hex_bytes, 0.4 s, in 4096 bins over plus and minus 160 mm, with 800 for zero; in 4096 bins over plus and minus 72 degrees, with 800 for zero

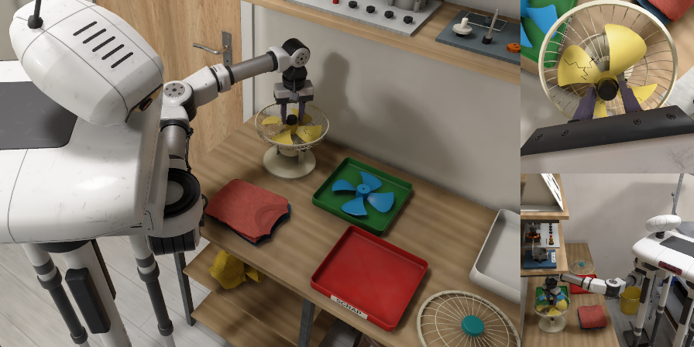R 103 875 1179, 1 100 0, -98 1 -18, 42. Base. Camera 1059, 0 69 73, 100 0 0

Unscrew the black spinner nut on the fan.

8008028008008017F7FC0800800800
